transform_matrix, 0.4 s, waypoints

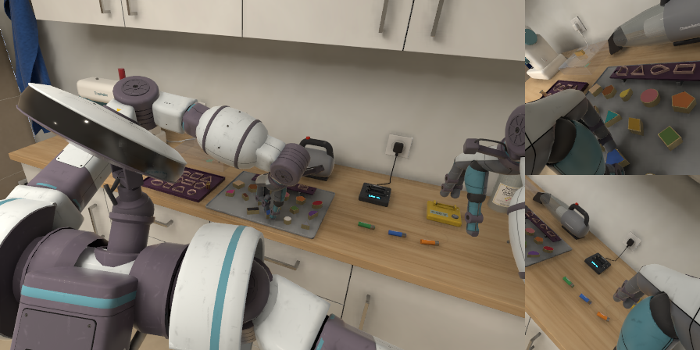R 384 -633 234, 0 0 -100, 100 0 0, 119, tips 21 -14 152, 30 130 154, 6 130 155. L 582 -200 29, 1 1 -100, -77 -63 -1, 6, tips 21 -40 153, 23 -78 154, 9 -53 90. Base. Camera -274 -297 623, 87 13 -48, 16 -99 3
right matrix: 0.000 1.000 0.000 0.384 1.000 0.000 0.000 -0.633 0.000 0.000 -1.000 0.234; gripper: 0.119; thumb: 0.021 -0.014 0.152; index: 0.030 0.130 0.154; middle: 0.006 0.130 0.155
left matrix: 0.633 -0.774 0.008 0.582 -0.774 -0.633 0.008 -0.200 -0.001 -0.011 -1.000 0.029; gripper: 0.006; thumb: 0.021 -0.040 0.153; index: 0.023 -0.078 0.154; middle: 0.009 -0.053 0.090
base: 0.000 0.000 0.000

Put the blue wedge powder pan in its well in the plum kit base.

right matrix: 0.000 1.000 0.000 0.384 1.000 0.000 -0.001 -0.633 -0.001 0.000 -1.000 0.234
left matrix: 0.570 -0.821 0.010 0.590 -0.821 -0.570 0.008 -0.171 -0.001 -0.013 -1.000 0.062; gripper: 0.000; thumb: 0.023 -0.056 0.147; index: 0.026 -0.063 0.149; middle: 0.009 -0.054 0.084
